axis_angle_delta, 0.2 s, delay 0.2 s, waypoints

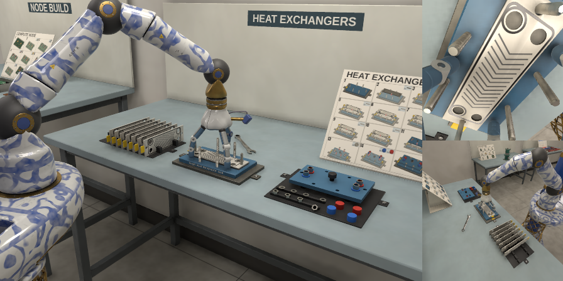R 383 -411 41, 0 0 -100, -92 38 0, 120, tips 0 -50 147, 66 40 147, -65 40 146. Base. Camera -675 -660 496, 91 23 -35, 24 -97 -1

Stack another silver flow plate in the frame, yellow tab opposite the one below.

position: 0.0 0.0 4.0; gripper: 10.0; thumb: 0.0 0.2 0.0; index: -1.2 -0.9 0.1; middle: 1.2 -0.9 0.1
base: 0.0 0.0 0.0
